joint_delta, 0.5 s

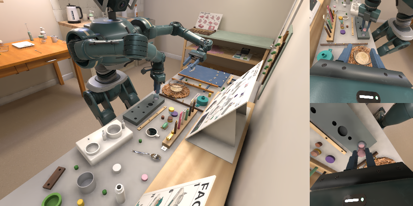R joints 104 -3 -112 110 -84 64 48, 285 68 85, 0 0 -100, -86 50 1, 23. L joints 88 81 -99 93 -29 86 78, 367 309 196, -21 -85 -48, -97 26 -3, 54. Torso joints 362. Base. Camera 741 -650 605, -44 68 -59, 82 57 4

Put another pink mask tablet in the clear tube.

R497497487503491488507477 L501500500500500500501500 B500500500
